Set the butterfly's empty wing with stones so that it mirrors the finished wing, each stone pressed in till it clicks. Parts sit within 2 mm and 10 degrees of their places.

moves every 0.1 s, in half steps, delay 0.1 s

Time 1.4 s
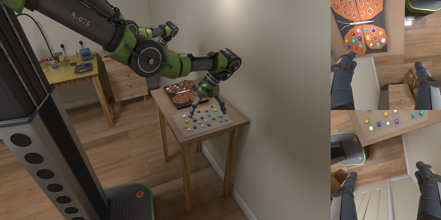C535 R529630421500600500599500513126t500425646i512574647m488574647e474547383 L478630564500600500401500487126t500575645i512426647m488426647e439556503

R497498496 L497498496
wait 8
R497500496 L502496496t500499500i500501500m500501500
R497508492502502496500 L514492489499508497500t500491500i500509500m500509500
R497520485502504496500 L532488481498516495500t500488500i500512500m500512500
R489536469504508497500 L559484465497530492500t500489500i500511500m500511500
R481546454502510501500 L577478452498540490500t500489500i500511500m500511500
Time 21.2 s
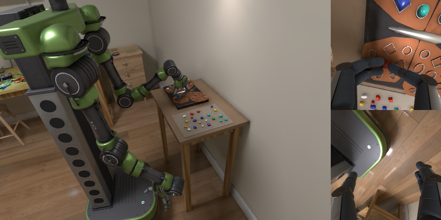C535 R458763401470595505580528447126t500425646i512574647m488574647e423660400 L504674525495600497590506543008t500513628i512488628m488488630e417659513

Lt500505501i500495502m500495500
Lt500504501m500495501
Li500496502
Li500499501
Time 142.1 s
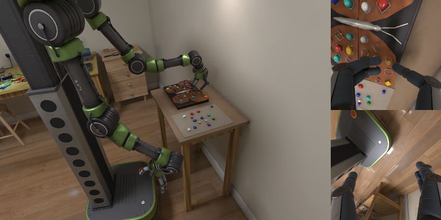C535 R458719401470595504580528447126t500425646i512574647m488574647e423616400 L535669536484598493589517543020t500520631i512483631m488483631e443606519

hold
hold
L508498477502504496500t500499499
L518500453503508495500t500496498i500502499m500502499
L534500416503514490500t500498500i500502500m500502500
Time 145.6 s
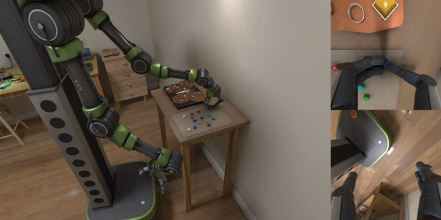C535 R458719401470595505580528447126t500425646i512574647m488574647e423616400 L552681500500600499597500523007t500513629i512488631m488489630e453600506

Lt500499500
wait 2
L494502499
L494500499
hold
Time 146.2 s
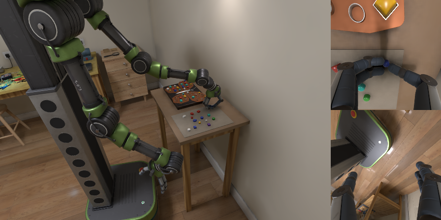C535 R458719401470595505580528447126t500425646i512574647m488574647e423616400 L552681500500600499597500523006t500513629i512489631m488490630e453600506

L495498502
L495494502
L497488501
L497480501
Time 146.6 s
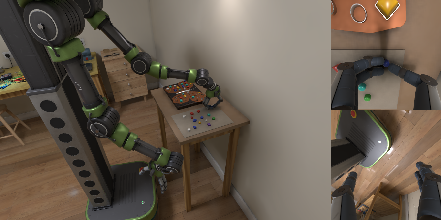C535 R458719401470595505580528447126t500425646i512574647m488574647e423616400 L552681500500600499597500523007t500513629i512489631m488490630e452600506

L497474501
L491464509
L483454520501500503500
L470448536500500504500
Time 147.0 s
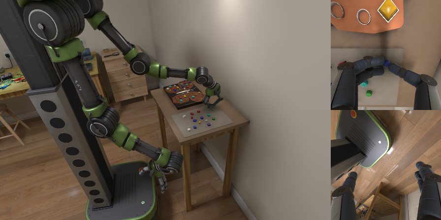C535 R458719401470595505580528447126t500425646i512574647m488574647e423616400 L551677500500600499597500523007t500513629i512489631m488490630e450601506

L459450549499500506500
L453468557499500506500
L451488556499500506500
L456502549499500506500
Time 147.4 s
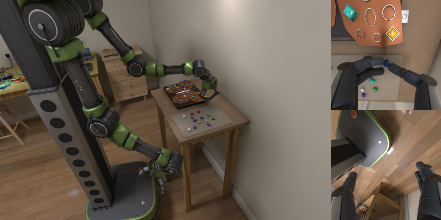C535 R458719401470595505580528447126t500425646i512574647m488574647e423616400 L545669509497600499597503523007t500513629i512489631m488490630e442606510

L465506541499500506500
L476504528
L483504520498500504500
hold
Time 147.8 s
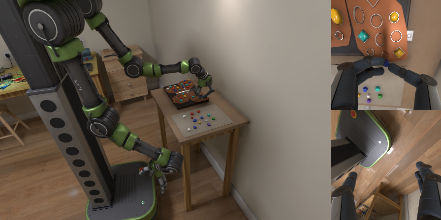C535 R458719401470595505580528447126t500425646i512574647m488574647e423616400 L540670515494600498597506523007t500513629i512489631m488490630e440608511

hold
hold
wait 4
L496506498503500499500
L496510498
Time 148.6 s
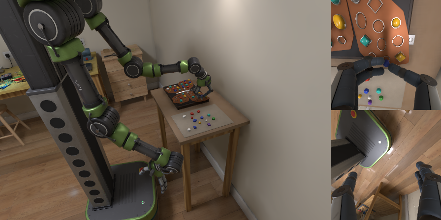C535 R458719401470595504580528447126t500425646i512574647m488574647e423616400 L539671516493600498597507523007t500513629i512489631m488490630e439608512

L496516498
L498514499
L498512499
L498510499
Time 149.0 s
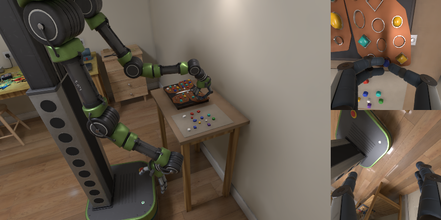C535 R458719401470595504580528447126t500425646i512574647m488574647e423616400 L539673516493600499597507523007t500513629i512489631m488490630e439608512

hold
L497504501i500501499
Li500501500
Lt500501500i500499500m500499500
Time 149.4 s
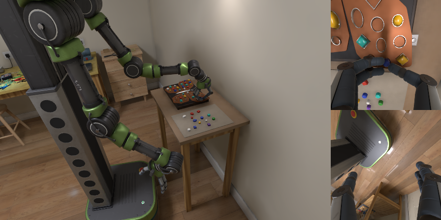C535 R458719401470595504580528447126t500425646i512574647m488574647e423616400 L539674516493600499597507523006t500513629i512489631m488490630e439608512

Lt500503500i500498500m500497500
Lt500503500i500497500
hold
Li500497501
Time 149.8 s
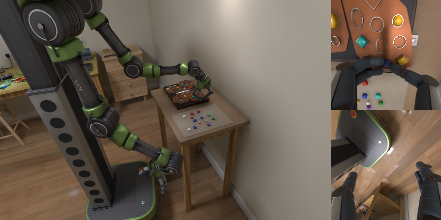C535 R458719401470595505580528447126t500425646i512574647m488574647e423616400 L539674516493600499597507523011t500516629i512487630m488488630e439608512

Lm500499500
hold
hold
L500486500499500502500
L497474501499500506500t500499500
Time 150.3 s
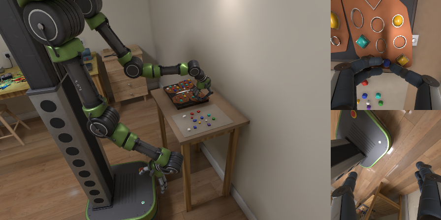C535 R458719401470595504580528447126t500425646i512574647m488574647e423616400 L538675516493600499597507523013t500516629i512485631m488487630e439608512

L488466501496500512500m500499500
L475470501496500516500t500500501
L470482502497500514500t500501500m500498500
L474494502499500511500t500501500
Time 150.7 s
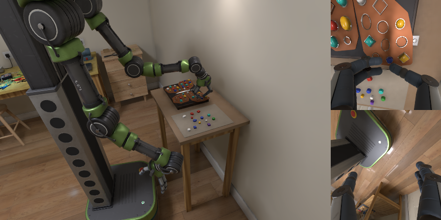C535 R458719401470595504580528447126t500425646i512574647m488574647e423616400 L536670516487599497596513523013t500516629i512485631m488486630e440607512

L483508502499500506500
L493516501
L497524501
L500526500
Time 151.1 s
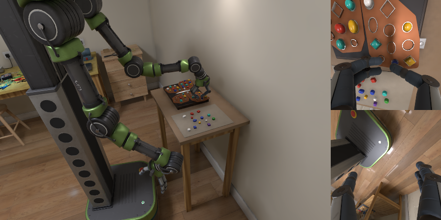C535 R458719401470595504580528447126t500425646i512574647m488574647e423616400 L534671516483599497596517523013t500515628i512485631m488485630e440607512

L502528501t500501501
L499530502t500503503
L499528502t500505505
Lt500508507
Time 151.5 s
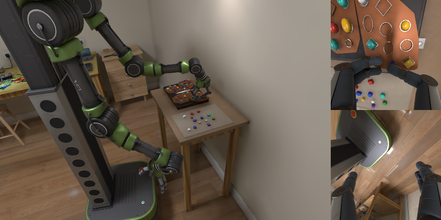C535 R458719401470595505580528447126t500425646i512574647m488574647e423616400 L535673516485599497596516523008t500510624i512485631m488485630e441607512

Lt500510509
L491518500t500513510
L488500498t500515511
L485478499t500519511i500498499m500498500
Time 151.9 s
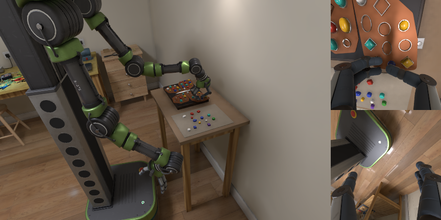C535 R458719401470595505580528447126t500425646i512574647m488574647e423616400 L536673516485599497596515523007t500509624i512485631m488485630e441607512

L495472502t500520510
L510474507t500518508
L520482510i500499500
L515490510t500498498
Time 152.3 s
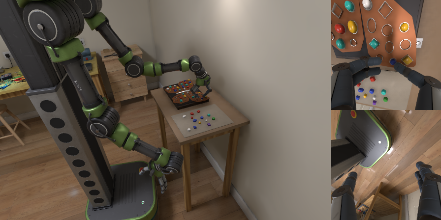C535 R458719401470595504580528447126t500425646i512574647m488574647e423616400 L535669517484599497596517523028t500528635i512483630m488483630e441607512

L508492506t500490495
Lt500490494
hold
Lt500497498
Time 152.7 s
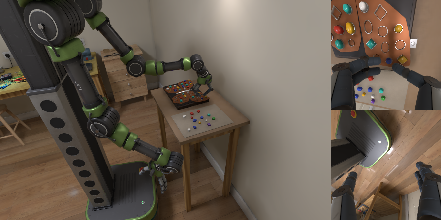C535 R458719401470595505580528447126t500425646i512574647m488574647e423616400 L537668518483599497596517523020t500520630i512483630m488483630e443606513

hold
Lt500499500
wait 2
L497498485501494498500t500498499i500501500m500501500
L492500467500488496500t500493496i500505498m500505498
L489500443501482494500t500497499i500502500m500502500
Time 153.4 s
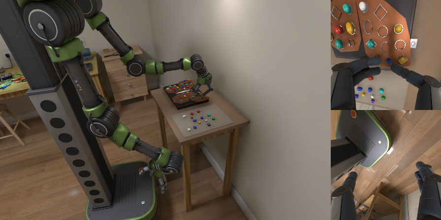C535 R458719401470595504580528447126t500425646i512574647m488574647e423616400 L537668517484599497596517524017t500517629i512483630m488483630e442606512

L486500423502478492500t500493497i500506498m500506498
L484500404502474492500t500502502i500499501m500499501
L479506392502474492500
L479522385502472492500t500504503
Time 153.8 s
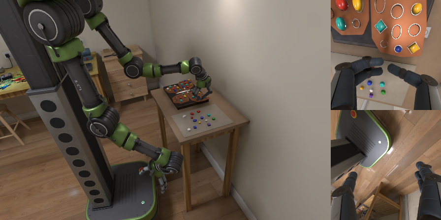C535 R458719401470595504580528447126t500425646i512574647m488574647e423616400 L535669506488599496593513535007t500512627i512487629m488487629e439608508

L479536383504474493500i500499501
L479538383504474493500
L480528386505474491500
L480516391505472491500
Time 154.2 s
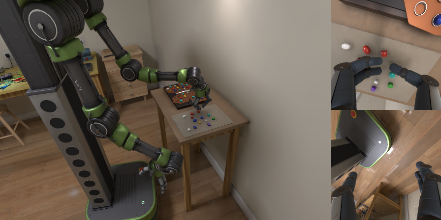C535 R458719401470595504580528447126t500425646i512574647m488574647e423616400 L532673487492600496587508549014t500516630i512485631m488485630e437608502

L482508400505472491500
L484504417504474493500
L487504434503478495500
L492502455503482495500
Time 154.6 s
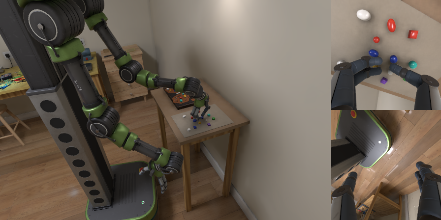C535 R458719401470595505580528447126t500425646i512574647m488574647e423616400 L529676468498600499577502563014t500516630i512485631m488485630e439606493

L493502469502486496500
hold
hold
hold
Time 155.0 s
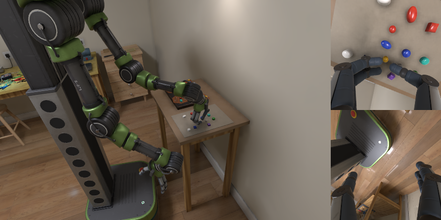C535 R458719401470595505580528447126t500425646i512574647m488574647e423616400 L529676463500600500573500569014t500516630i512485631m488485630e440605490

hold
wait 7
L496508503
L496516503502500501500
L496524503
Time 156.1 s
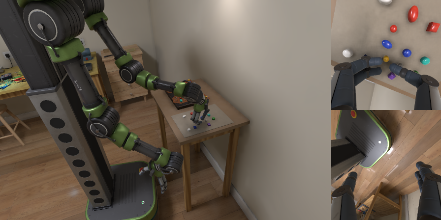C535 R458719401470595505580528447126t500425646i512574647m488574647e423616400 L528677463500600500572500569014t500516630i512485631m488485630e440605490

L497524501
L497520501
L499514502
hold
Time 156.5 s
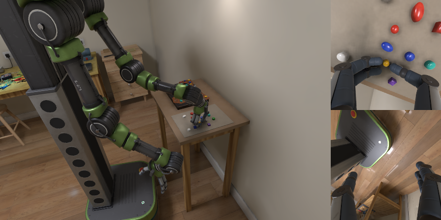C535 R458719401470595505580528447126t500425646i512574647m488574647e423616400 L528681463500600500572500569014t500516630i512485631m488485630e441604490

L498506499
hold
Lt500497501i500504500m500504500
Li500505500
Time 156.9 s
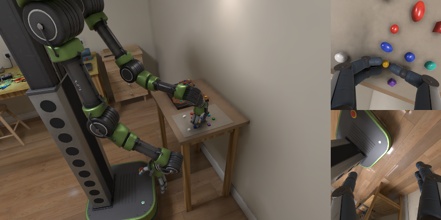C535 R458719401470595505580528447126t500425646i512574647m488574647e423616400 L528681463500600501572500569012t500514628i512486631m488486630e441604489

Lt500496501i500505500m500505500
Lt500500501i500501499m500500499
Lt500501500m500499500
hold
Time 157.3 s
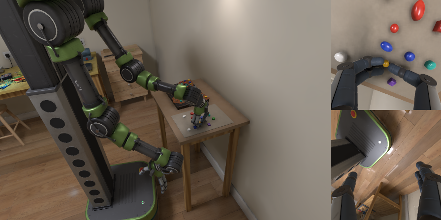C535 R458719401470595505580528447126t500425646i512574647m488574647e423616400 L529681463500600501572500569007t500513629i512488631m488489630e441604489

Lt500499500i500502499m500501500
Lm500501500
Li500501500
hold
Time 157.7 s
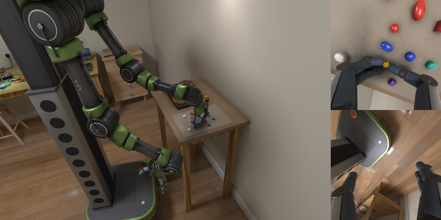C535 R458719401470595505580528447126t500425646i512574647m488574647e423616400 L528681463500600501572500569007t500513628i512488630m488489630e441604489

hold
L497502501
hold
L497500501
L496498500
L496494500
L497488501
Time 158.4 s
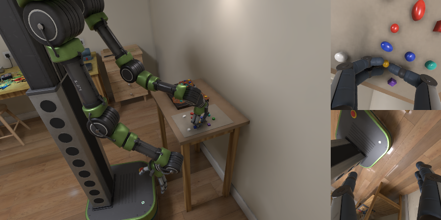C535 R458719401470595505580528447126t500425646i512574647m488574647e423616400 L528681463500600500572500569007t500513628i512488631m488489630e441604489

L497482501
L498476504
L489474517
L482472534
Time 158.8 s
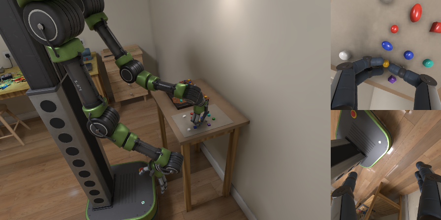C535 R458719401470595505580528447126t500425646i512574647m488574647e423616400 L528678463500600500572500569007t500513629i512488631m488489630e440604490

L469480556497500501500
L460486576
L449490593496502503500
L445486606
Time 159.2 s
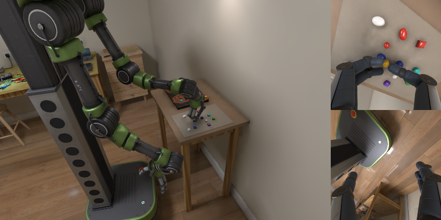C535 R458719401470595505580528447126t500425646i512574647m488574647e423616400 L522675475499600499572501569007t500513629i512488631m488489630e431610497

L442474612498500504500
L441466614
L439466613499500502500
L439472613499500502500
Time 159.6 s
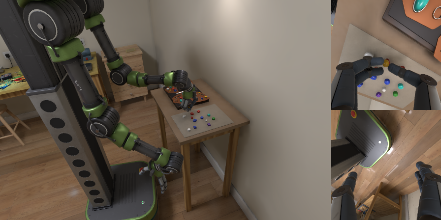C535 R458719401470595505580528447126t500425646i512574647m488574647e423616400 L514671491498600498572503569007t500513629i512488631m488489630e421614504

L439484613498500504500
L442492612
L443502606498500504500
L449506598
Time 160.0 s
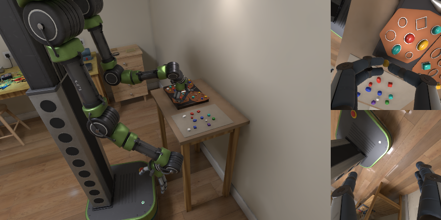C535 R458719401470595505580528447126t500425646i512574647m488574647e423616400 L505669510496600496572505569007t500513629i512488631m488489630e409616510

L456510581499500502500
L465510563
L475508543
L485504528499500502500
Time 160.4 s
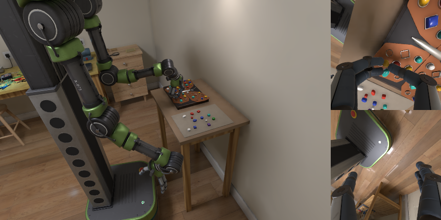C535 R458719401470595505580528447126t500425646i512574647m488574647e423616400 L497670524495600495572506569007t500513629i512488631m488489630e401617511

L492502516
hold
hold
hold
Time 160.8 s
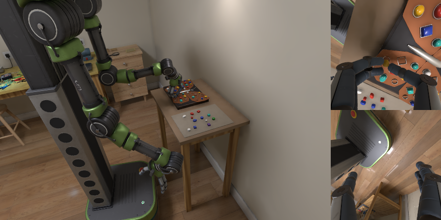C535 R458719401470595504580528447126t500425646i512574647m488574647e423616400 L497671526495600495572507569007t500512629i512488631m488489630e400617511

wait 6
L498500499
hold
hold
L498504499501500498500
L501510498
L501514498
L500514500
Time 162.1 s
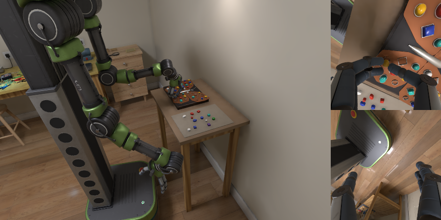C535 R458719401470595504580528447126t500425646i512574647m488574647e423616400 L497672525495600495572507569007t500512629i512488631m488489630e400617511

L498512499
L497510501
hold
L498504499i500501500
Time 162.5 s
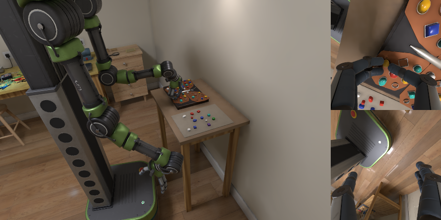C535 R458719401470595504580528447126t500425646i512574647m488574647e423616400 L497674525495600495572507569007t500512629i512488631m488489630e400617511

hold
Lt500501500i500499500m500499500
Lt500503500i500497500m500497500
hold
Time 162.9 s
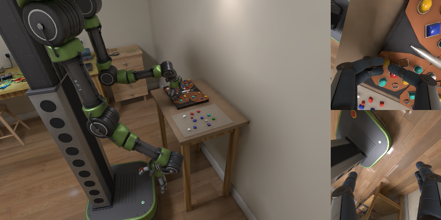C535 R458719401470595504580528447126t500425646i512574647m488574647e423616400 L497674525495600496572507569008t500513629i512488630m488489630e400617511

hold
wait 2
L499496502
hold
hold
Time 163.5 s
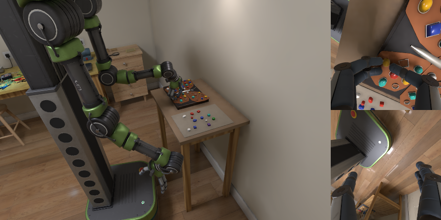C535 R458719401470595504580528447126t500425646i512574647m488574647e423616400 L497674525495600495572507569012t500515629i512485630m488486630e400617511

hold
Lm500499500
L498500499t500497501i500504500m500503501
Lt500496501i500505500m500504501
hold
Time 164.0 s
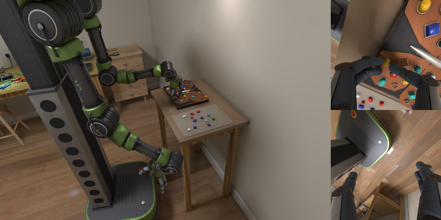C535 R458719401470595504580528447126t500425646i512574647m488574647e423616400 L497674525495600495572507569010t500514629i512487631m488487630e400617511

Lt500500499i500500499m500500499
hold
L500500500t500498499i500502499m500501499
hold
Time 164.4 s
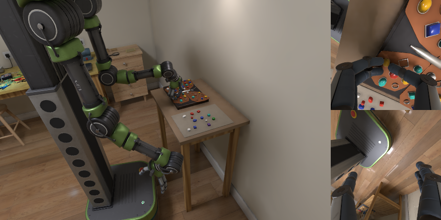C535 R458719401470595504580528447126t500425646i512574647m488574647e423616400 L497674525495600495572507569008t500513629i512488630m488488630e400617511

hold
hold
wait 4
L497498501
L497492501
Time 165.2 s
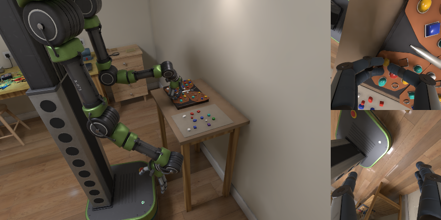C535 R458719401470595504580528447126t500425646i512574647m488574647e423616400 L497674525495600495572507569006t500512629i512488631m488490630e401617511

L498486499
L498480499
L498478499
L498482499
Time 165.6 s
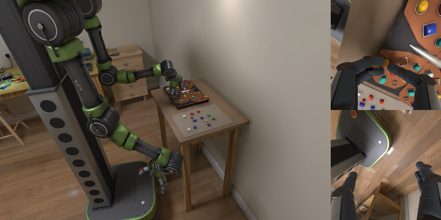C535 R458719401470595504580528447126t500425646i512574647m488574647e423616400 L497672525495600495572507569005t500512629i512488631m488490630e400617511

L499490497
hold
L499498497
hold
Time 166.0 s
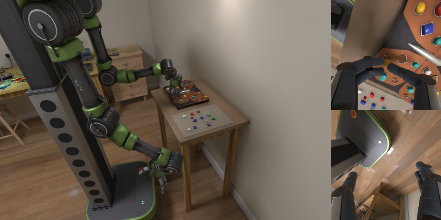C535 R458719401470595504580528447126t500425646i512574647m488574647e423616400 L497671525495600495572507569005t500512629i512488631m488490630e401617511

hold
hold
L500500500
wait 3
L497504501
L496510503
L496514503
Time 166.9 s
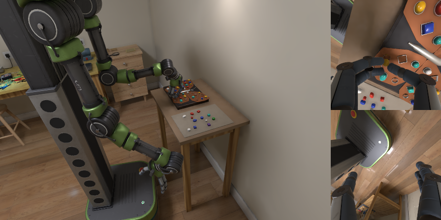C535 R458719401470595504580528447126t500425646i512574647m488574647e423616400 L497671525495600495572507569005t500512629i512488631m488490630e401617511

L496514503
L497512501
L497510501
hold
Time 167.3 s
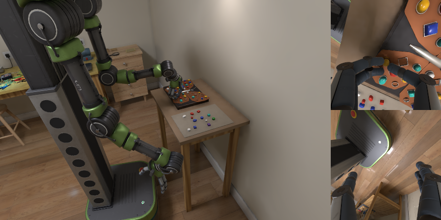C535 R458719401470595504580528447126t500425646i512574647m488574647e423616400 L497673525495600495572507569005t500512629i512488631m488490630e401617511

L498504499t500499500
Lt500501500i500501500
Li500499500m500499500
Lt500503500i500497500m500497500
Lt500504500i500496500m500496500
